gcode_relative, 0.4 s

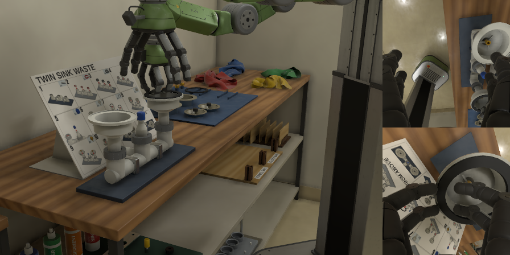R 605 -57 183, 0 -2 -100, -30 95 -1, 21, tips 18 -19 130, 18 18 130, -18 18 131, -18 -19 130. L 680 270 309, 0 0 -100, 62 -78 0, 126, tips 18 74 147, 18 -74 147, -18 -74 147, -18 74 147. Base. Camera 888 1215 492, -28 -91 -31, -96 30 0

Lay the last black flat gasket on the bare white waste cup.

T1 G91 G1 X-2.3 Y-2.4 Z8.1 A0.7 B0.2 C0.0 S21.5
